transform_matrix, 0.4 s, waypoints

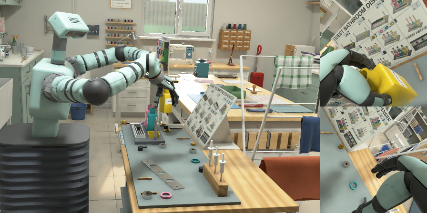R 494 -265 273, 0 0 -100, 94 34 0, 74, tips 12 -4 105, 20 83 105, 5 82 105. L 564 65 247, 0 1 -100, -93 -38 0, 45, tips 13 -10 105, 20 -68 105, 5 -68 105. Base. Camera 198 -1735 631, 18 95 -24, 98 -17 5
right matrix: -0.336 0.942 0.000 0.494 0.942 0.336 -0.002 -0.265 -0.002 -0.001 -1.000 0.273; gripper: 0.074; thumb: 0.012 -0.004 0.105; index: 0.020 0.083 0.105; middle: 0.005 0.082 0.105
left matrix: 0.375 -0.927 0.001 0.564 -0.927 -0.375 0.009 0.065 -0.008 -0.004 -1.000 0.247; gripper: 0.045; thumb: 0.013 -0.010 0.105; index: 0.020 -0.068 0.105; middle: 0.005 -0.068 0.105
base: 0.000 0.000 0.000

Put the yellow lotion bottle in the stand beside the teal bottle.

right matrix: -0.335 0.942 0.000 0.494 0.942 0.335 -0.004 -0.265 -0.004 -0.001 -1.000 0.273; gripper: 0.073; index: 0.020 0.082 0.105
left matrix: 0.078 -0.997 -0.003 0.554 -0.997 -0.078 0.008 0.061 -0.009 0.002 -1.000 0.247; gripper: 0.030; thumb: 0.014 -0.030 0.101; index: 0.019 -0.057 0.104; middle: 0.005 -0.058 0.103
base: 0.000 0.001 0.000
